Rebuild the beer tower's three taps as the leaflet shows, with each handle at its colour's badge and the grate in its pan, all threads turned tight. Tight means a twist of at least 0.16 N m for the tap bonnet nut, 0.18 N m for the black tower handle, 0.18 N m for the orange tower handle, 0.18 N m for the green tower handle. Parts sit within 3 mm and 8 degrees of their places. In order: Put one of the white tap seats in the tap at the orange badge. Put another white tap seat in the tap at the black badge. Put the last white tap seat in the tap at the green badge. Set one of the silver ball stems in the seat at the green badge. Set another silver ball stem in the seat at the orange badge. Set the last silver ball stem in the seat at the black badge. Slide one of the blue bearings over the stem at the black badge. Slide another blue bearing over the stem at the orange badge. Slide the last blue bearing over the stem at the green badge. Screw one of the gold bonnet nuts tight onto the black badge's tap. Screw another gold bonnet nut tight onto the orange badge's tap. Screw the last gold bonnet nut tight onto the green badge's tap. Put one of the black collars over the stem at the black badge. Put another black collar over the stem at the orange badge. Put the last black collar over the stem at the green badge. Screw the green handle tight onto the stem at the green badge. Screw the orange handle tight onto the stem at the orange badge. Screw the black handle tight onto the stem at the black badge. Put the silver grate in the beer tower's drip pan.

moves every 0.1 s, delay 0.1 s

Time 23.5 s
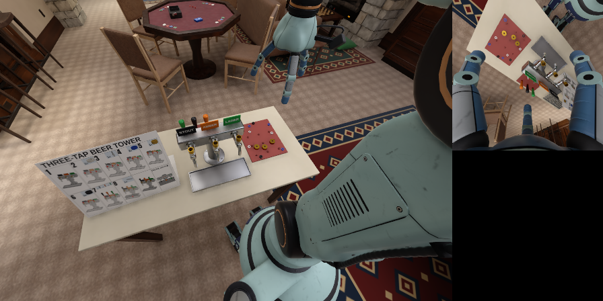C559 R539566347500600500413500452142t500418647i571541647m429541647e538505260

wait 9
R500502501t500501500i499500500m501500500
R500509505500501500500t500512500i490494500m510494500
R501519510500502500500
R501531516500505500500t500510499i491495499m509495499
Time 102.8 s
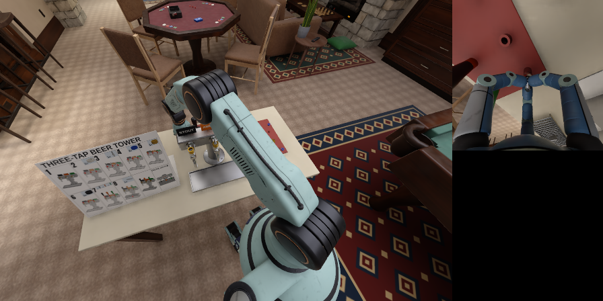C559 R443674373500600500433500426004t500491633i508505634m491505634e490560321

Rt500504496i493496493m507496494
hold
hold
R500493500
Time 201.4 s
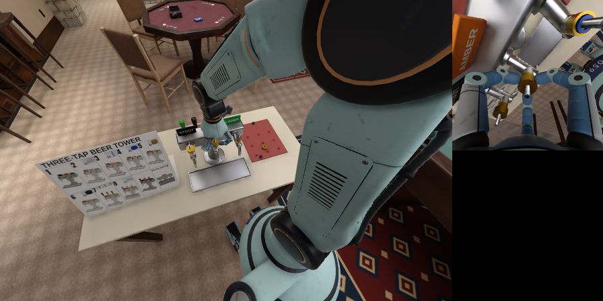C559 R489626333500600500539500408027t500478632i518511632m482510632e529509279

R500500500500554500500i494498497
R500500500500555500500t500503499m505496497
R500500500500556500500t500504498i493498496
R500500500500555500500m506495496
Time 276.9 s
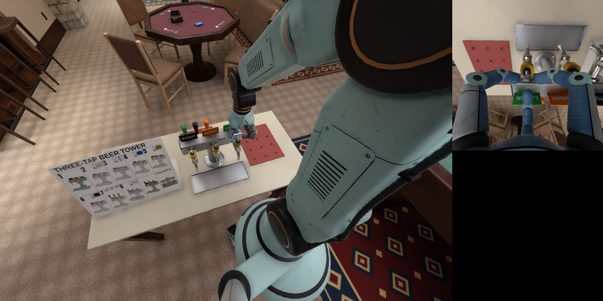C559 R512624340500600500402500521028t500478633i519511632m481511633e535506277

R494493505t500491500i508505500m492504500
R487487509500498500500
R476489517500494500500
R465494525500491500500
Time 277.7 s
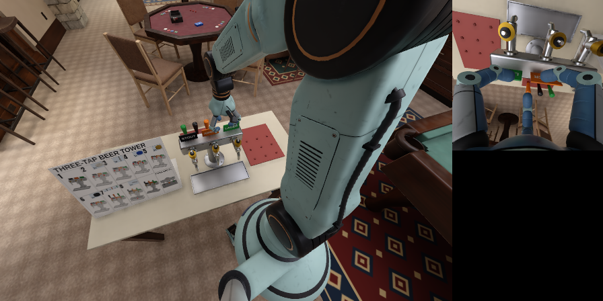C559 R494620354501600500400501505046t500469633i527516632m473515633e527511289

R458512529501485501500
R459513529501485501500
R460514529500485501500
R460516529500484501500
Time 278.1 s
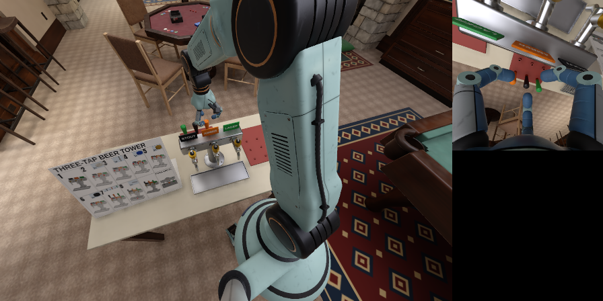C559 R476625366501600500401501483046t500469633i527516632m473515633e515520303

R460518529501484501500
R461519528501485501500
R462521527501486501500
R463524527501486501500
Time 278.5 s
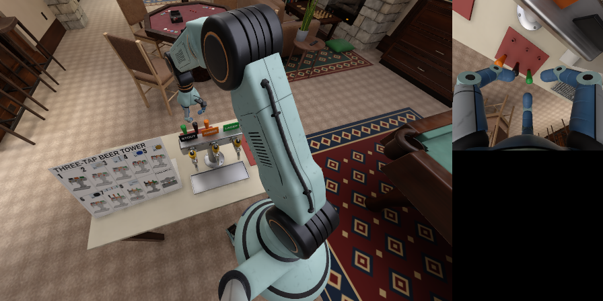C559 R458632379501600499408500461046t500469633i527516632m473515633e504534315

R464527526501486501500
R466531524501486501500
R472534520501488501500
R478537516501490501500
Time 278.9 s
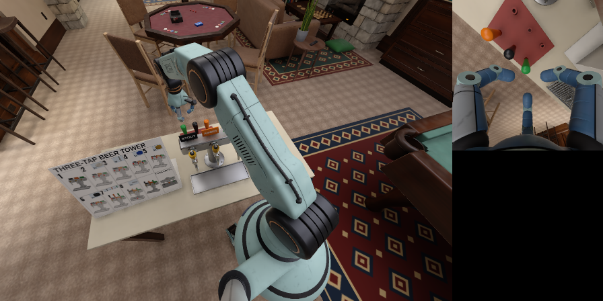C559 R443644390501600500418500443046t500469633i527516632m473515633e493553325

R488530510501493501500
R496522504501496501500
R500512501
R500505500
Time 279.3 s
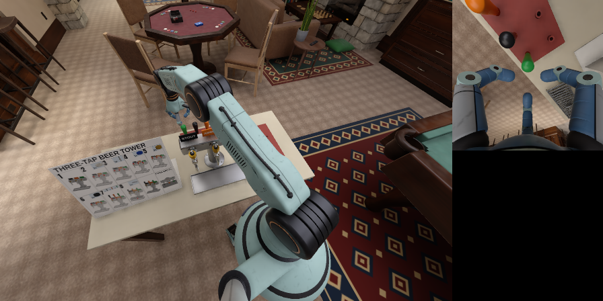C559 R437657394500600500425500434046t500469633i527516632m473515633e488568329

R500502501500500500500
hold
hold
R500499500
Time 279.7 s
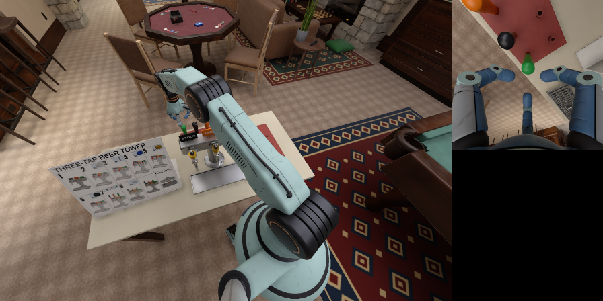C559 R437658394500600500425500434046t500469633i527516632m473515633e488569329

hold
hold
R499509500
R499519500500499500500
R499526499
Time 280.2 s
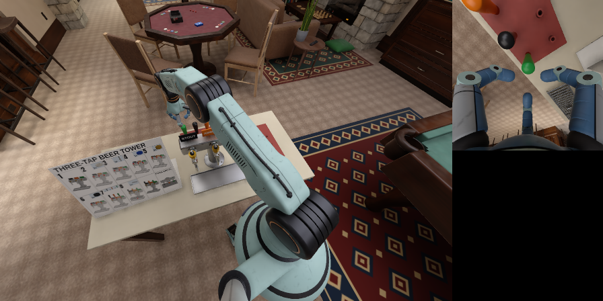C559 R437659394500600500425500434046t500469633i527516632m473515633e488570330

R500526499
R500524500
R500520500
R500514500
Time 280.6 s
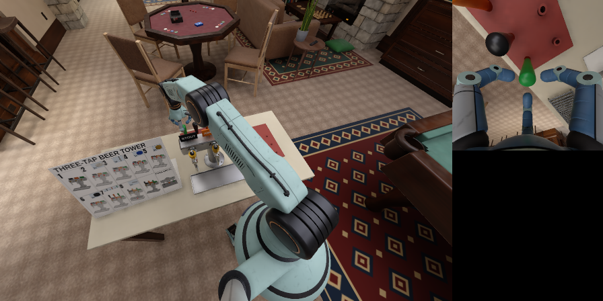C559 R437670394500600500426500433046t500469633i527516632m473515633e486576331

R500508500
R500503500
hold
Rt500503500i496498500m504498500
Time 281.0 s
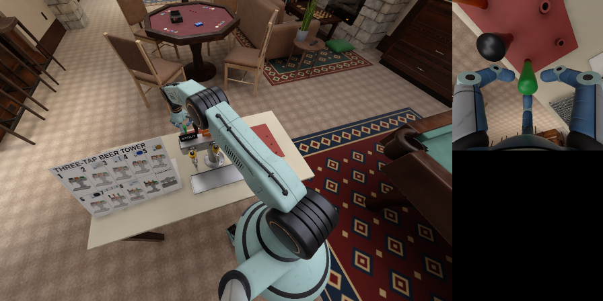C559 R436674394500600500426500433046t500469633i527516632m473515633e486578331

hold
Ri496498500m504498500
Rt500506500i496498500m504497500
Ri496497500m504497500
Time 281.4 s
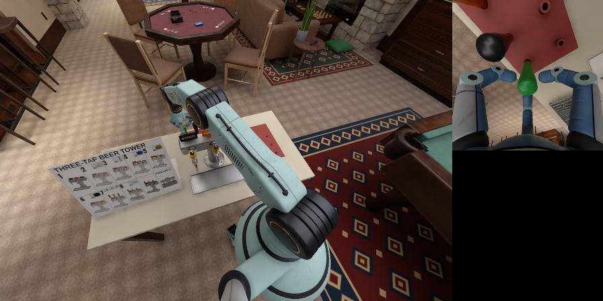C559 R436675394500600500426500433039t500472633i523514632m477513633e486578331

Ri496497500m504498500
Rt500503500i496497500m505498500
Rt500503500i496498500m505498500
Rt500499500i499500500m501500500
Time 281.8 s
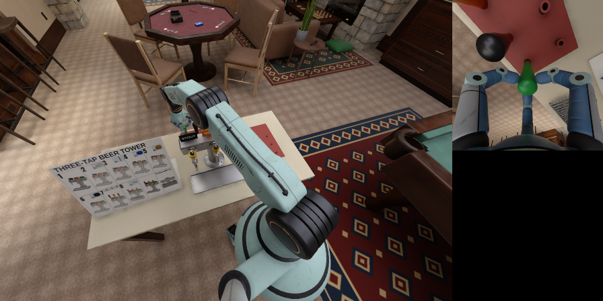C559 R436674394500600500426500433028t500478633i519511633m481511633e486578331

Rt500501498i496498497m504498497
Rt500505496i492495494m508495494
Rt500508495i489494493m511494492
Rt500507496i490495494
Rt500506497i491495495m509495495
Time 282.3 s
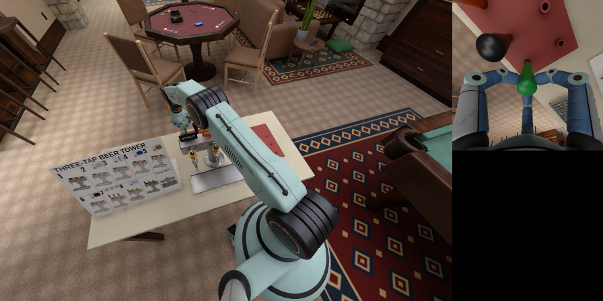C559 R436675394500600500426500433025t500478632i518510631m483510632e486578331

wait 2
R500493500
R500485500
R500477500
R501470499500499500500
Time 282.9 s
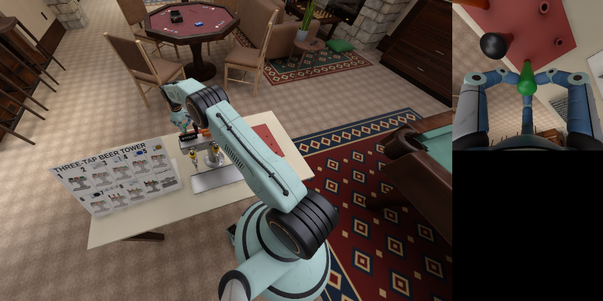C559 R436672394500600500426500433025t500478632i518510631m483510632e486576331

R504460498500495500500
R508453496500491500500
R512450493500489500500
R517452491500488499500
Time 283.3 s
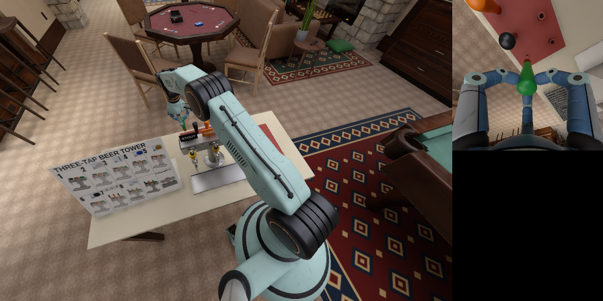C559 R438655393499600501431500428025t500478632i518510631m483510632e489564328

R523454490499487499500
R528457490499488499500
R533459490500488500500
R536463490500488500500
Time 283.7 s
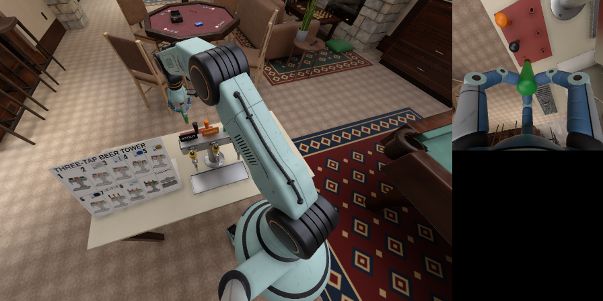C559 R448635389500600500445500416025t500478632i518510631m483510632e497546322

R539466491499489499500
R542469491499489499500
R543472489499489499500
R543473486499489499500
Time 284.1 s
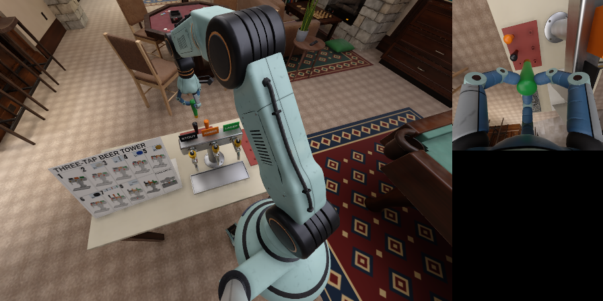C559 R464620385500600501460500408025t500478632i518510631m483510632e508531314

R542475481500489500500
R541477476500489500500
R538480470499488499500
R535482465499487499500
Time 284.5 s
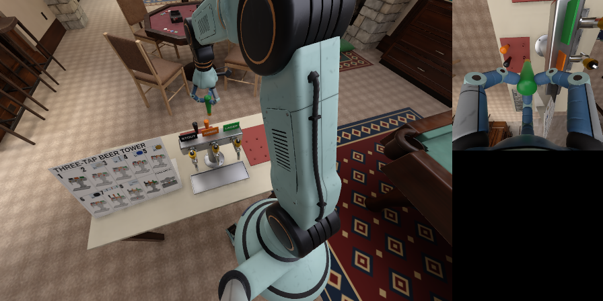C559 R482610377499600501476501403025t500478632i518510631m483510632e520518303

R532484461500487499500
R530487458500487499500
R530490457499488499500
R530493458499489499500
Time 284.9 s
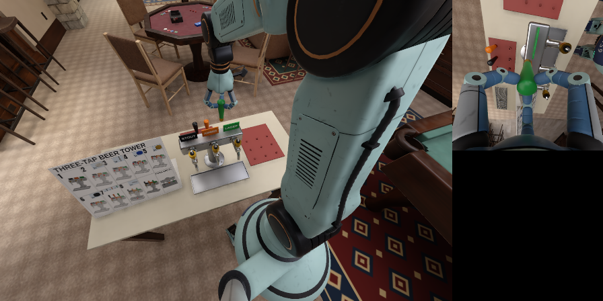C559 R496603360499600501495501400025t500478632i518510631m483510632e530509286

R531499462499491499500
R529505468499494499500
R521510480499496500500
R511512490
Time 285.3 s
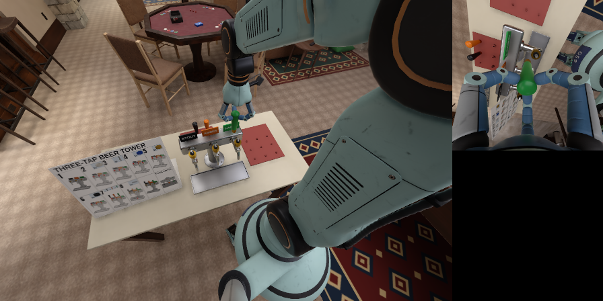C559 R509602344500600501509501400025t500478632i518510631m483510632e537505269

R504510497i491494494m509494494
hold
R500501500500499499500
hold
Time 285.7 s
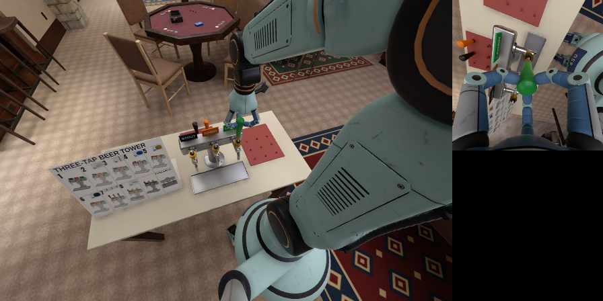C559 R512606341500600500510500401025t500478632i518510631m483509632e538505268

R500501500500500500500
hold
hold
hold
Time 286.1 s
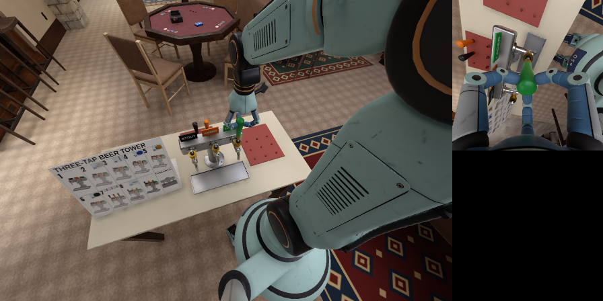C559 R512606341500600500511500401025t500478632i518509631m483509632e538505268

hold
R500500499
R500502499
R500504499
R500505500
R500505500
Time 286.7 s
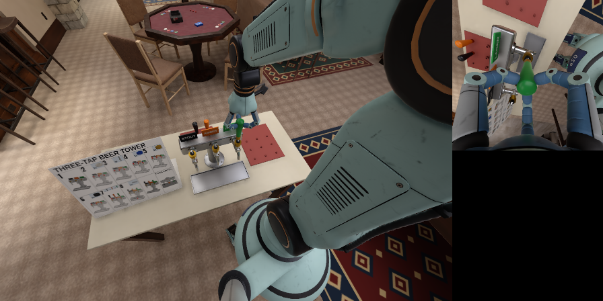C559 R512608341500600500511500401025t500478632i518509631m483509632e538505268

R500505500
R500505500
R500505500
R500505500
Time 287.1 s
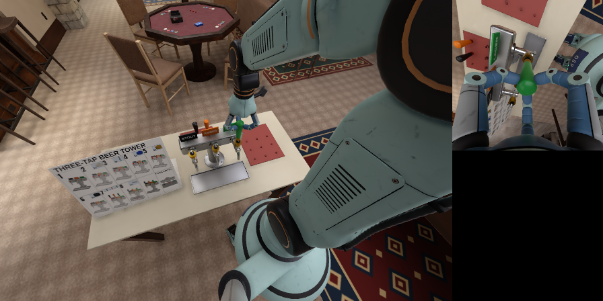C559 R512610341500600500511500401025t500478632i518509631m483509632e538505269

R500505499
R500504499
R500500500
hold
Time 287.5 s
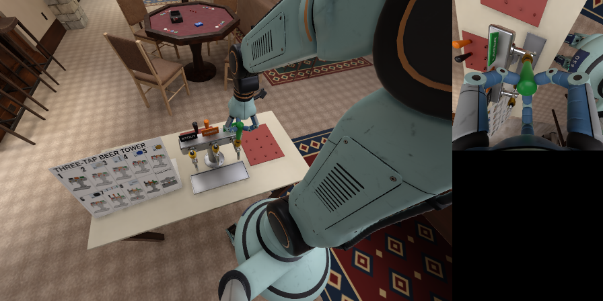C559 R512611340500600500511500401025t500478632i518509631m483509632e537505270

R500500501
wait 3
R500500501500523500500
R500500501500546500500t500505498i493494496m508494496
R500500501500555500500i493495496m507495496
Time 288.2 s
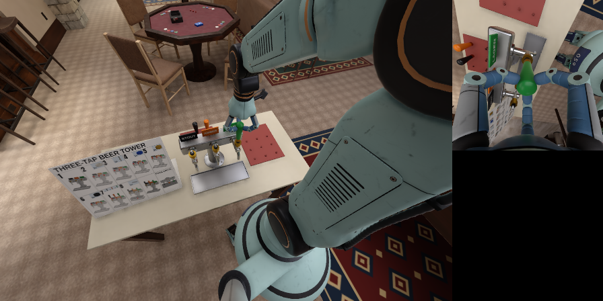C559 R512611340500600500498500400025t500478632i518509631m483509632e537505270

R501500501500556500500t500504498m506495496
R501500501500556500500i494495496
R501500501500557500500
R502500501499556500500m506495496
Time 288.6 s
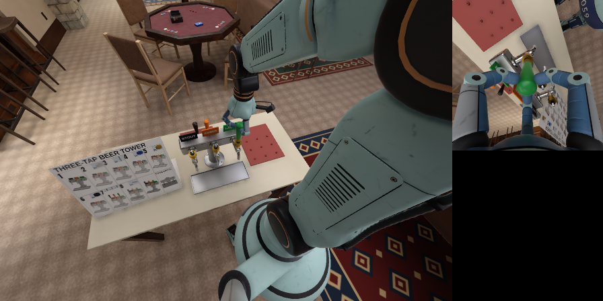C559 R512611341500600501425500434025t500478632i518509631m483510632e538505270

R502500500499556500500i494496496
R502500500500556500500i494496497m505495497
R502500500500555500500
R502500500500556500500
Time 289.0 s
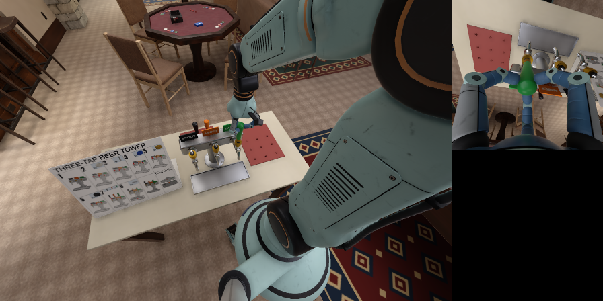C559 R513611341500600500401500511026t500478632i518509631m483510632e538505270

R502501499500556501500
R501501499500557501500
R501500499499557500500
R501500499499556500500
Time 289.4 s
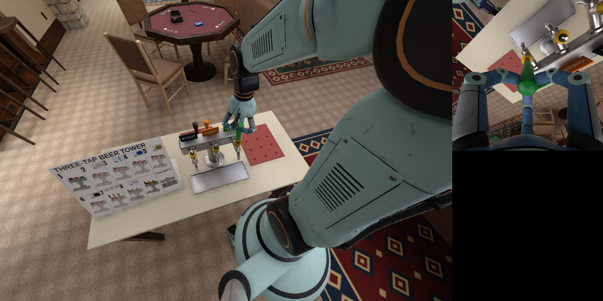C559 R513611341500600500441500581026t500478632i518509632m483510632e537505270

R501501499500555500500
R501501499500556500500
R500500499500557500500
R500500499500556500500
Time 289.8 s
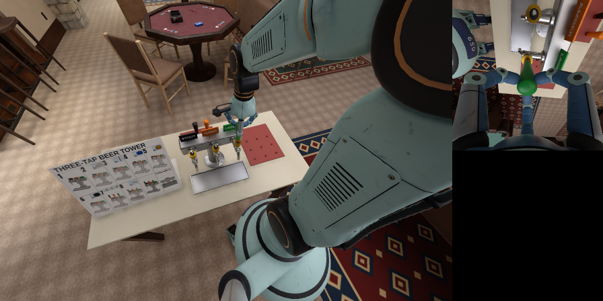C559 R513611341500600500520500598026t500478632i518509632m483510632e537505270

R500500499500555500500
R500500499500556500500
R500501499500556500500
R499500500500555500500
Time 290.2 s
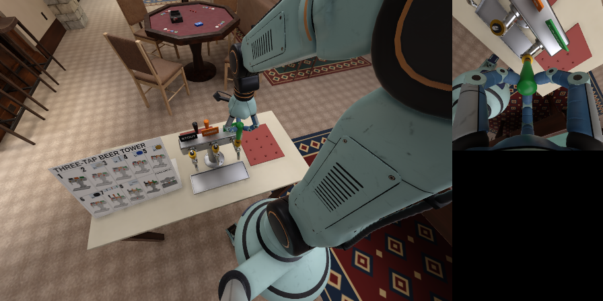C559 R513611341500600500587500550026t500478632i518509632m483509632e537505270

R499500500500555500500
R499501500500555500500
R500501500500555500500t500502499i495497497m504496497
R500501501500555500500t500501500i498499499m501499499
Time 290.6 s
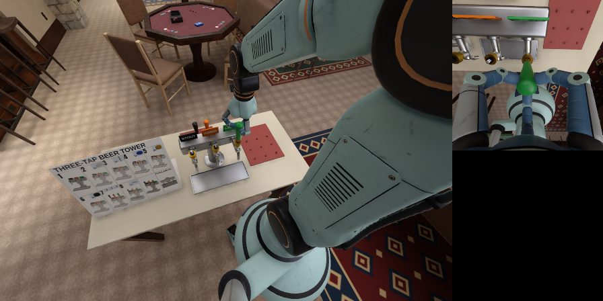C559 R513611341500600500595500470026t500478632i518509632m482509632e537505270

R499500501500547500500t500499500i501501500m499501500
R499500501500510500500t500497500i503502500m498502500
R500501501500468500500m498501500
R500501500500448500500
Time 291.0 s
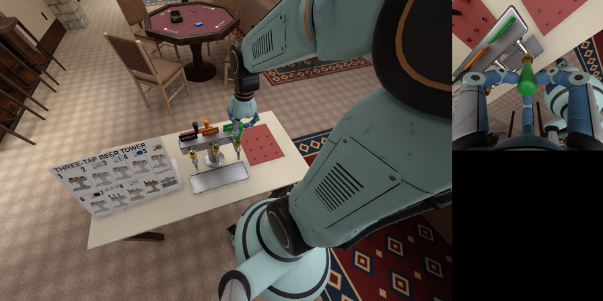C559 R513611341500600500566500425029t500476632i519510632m481511632e537505270

R500500500501444500500i501500500
R500500500501445500500i501500500m498501500
R500500500500444500500i501501500
R500500500500444500500i501501501
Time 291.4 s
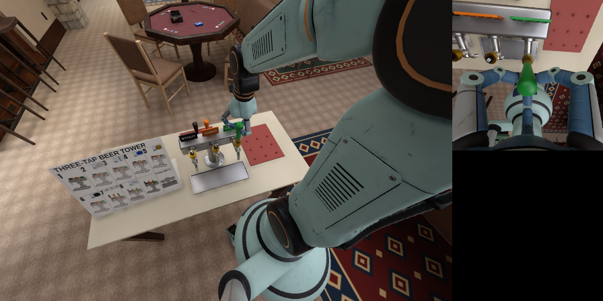C559 R513612341500600500600500495033t500474632i521511632m479511632e537505270

R500500500500445500500t500500501i501501501
R500500500500445500500
R500500500500444500500i500501500
R500500500500444500500
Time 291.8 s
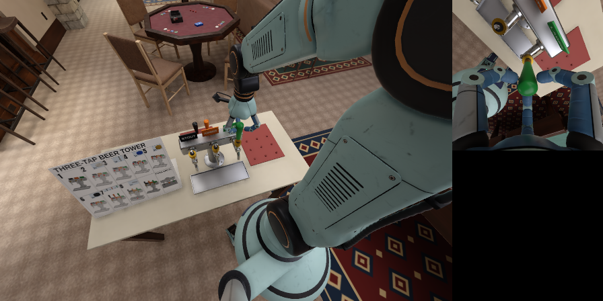C559 R513612341500600500571500571035t500474633i522512632m478512632e537505270

R500500500500444500500
R500500500500445500500
R500500500500445500500
R500500500500445500500
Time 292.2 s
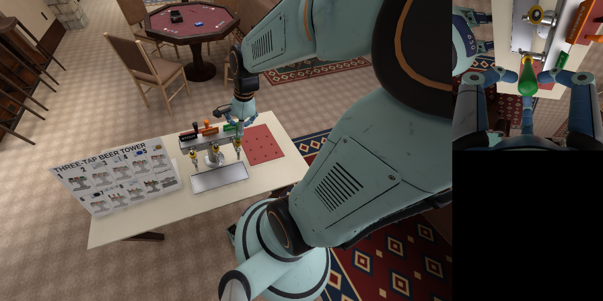C559 R513612341500600500495500600035t500474633i522513632m478512632e537505270

R500500500500445500500
R500500500500444500500
R500500500500445500500
R500500500500444500500
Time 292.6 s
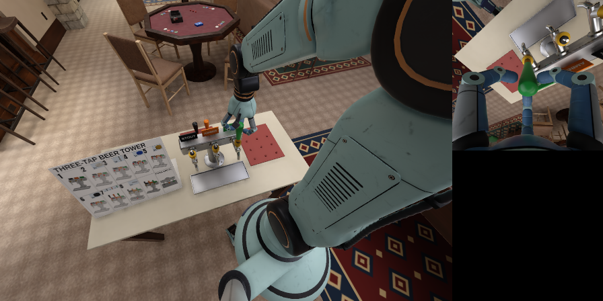C559 R513612341500600500423500564035t500474633i522513632m478512632e537505270

R500500500501445500500
R500500500501444500500
R500500500500444500500
R500500500500444499500
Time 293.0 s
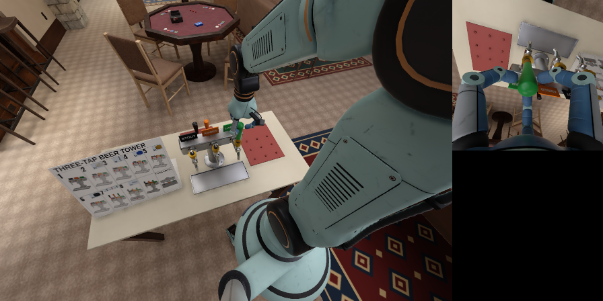C559 R513612341500600500401500486035t500474633i522513632m478512632e537505270

R500500500500444500500
R500500500500445500500
R500500500500445500500t500505500i496498500m504498500
R500500500501444500500
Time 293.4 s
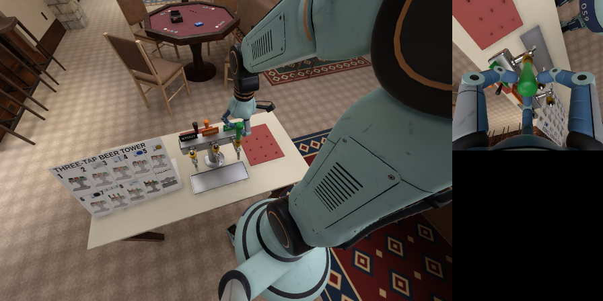C559 R513612341500600500444500417035t500474633i522513632m478512632e537505270

R500500500501447500500t500505500i496497500m504498500
R500500500500468500500t500499500i496497500m500501500
R500500500500489500500t500500499i498499499m503499499
R500500500500498500500t500503497i496497497m506497497
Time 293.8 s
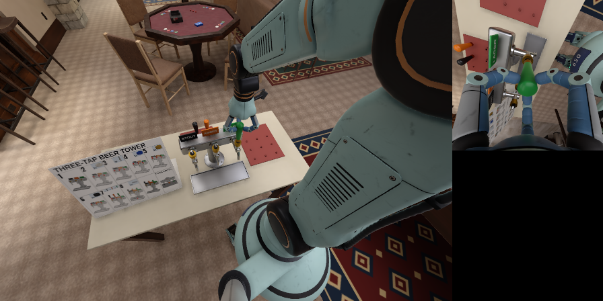C559 R513612341500600500509500400028t500478633i518511633m480511633e537505270

hold
Rm505497497
R500500500500504500500
R500500500500523500500
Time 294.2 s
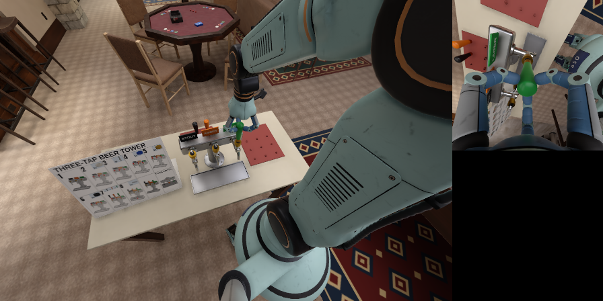C559 R513612341500600500511500401027t500478632i518511632m482510632e537505270

R500499501500544500500m504497498
R500499501500554500500
R501500500500556500500i495497497m504496497
R501500500500555500500t500504498i494497496m505495496
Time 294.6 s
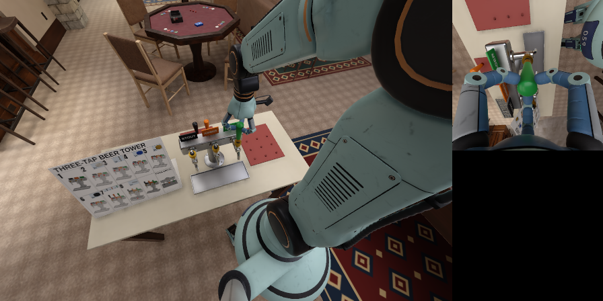C559 R513612341500600500458500409027t500478632i518510632m482511632e537505270

R501500501500556500500m506495496
R501500501500556500500
R501499500500555500500
R501499500499555500500
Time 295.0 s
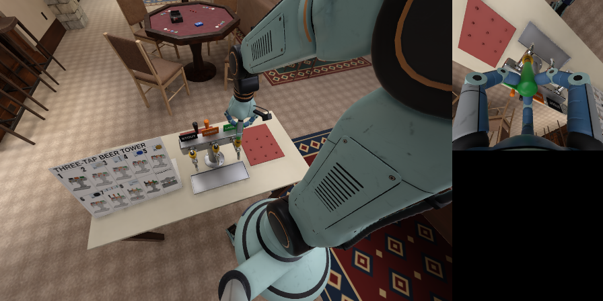C559 R513612341500600500404500471026t500479632i518511632m482511632e537505270

R501500500499556501500m505494496
R501500500500555500500
R501499500500556500500
R501499500500555500500
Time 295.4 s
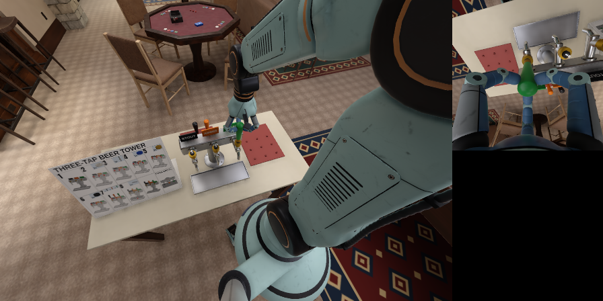C559 R513612341500600500414500551026t500479632i518511632m482511632e537505270

R501500500500555500500
R501500500500556500500
R501499500500556501500
R501500500500555501500
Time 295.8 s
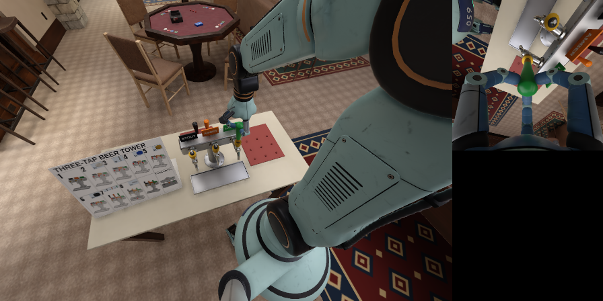C559 R513612341500600500479500598026t500479632i518510632m482509632e537505270

R501500499500555500500
R500499499500555500500
R500499500500555500500
R500500500500555500500
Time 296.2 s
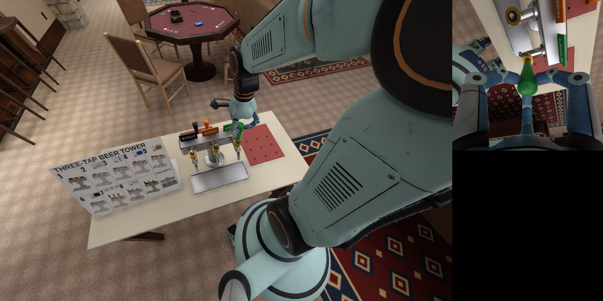C559 R513612341500600500558500581026t500479632i518510632m482509631e537505270

R500500500500556500500
R500499500500557500500
R500499500500556500500
R500500500500555500500
